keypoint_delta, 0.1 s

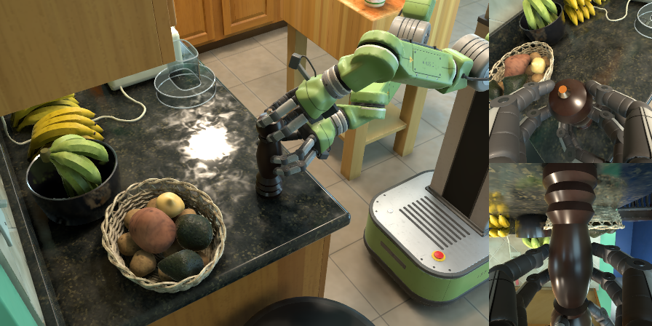R 28 737 822, -88 19 -43, 44 1 -90, 44, tips 18 -29 146, 18 30 146, -18 30 146, -18 -30 146. L 29 651 823, -75 65 10, 32 23 92, 36, tips 19 25 145, 18 -27 145, -18 -29 146, -18 28 146. Camera 844, -3 68 74, 100 4 0

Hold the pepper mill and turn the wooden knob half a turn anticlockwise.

R500500500507501486494501513t500531487i501456479m501457480r501543480 L499501524484495443512501466t499474489i500539481m500542480r500459480
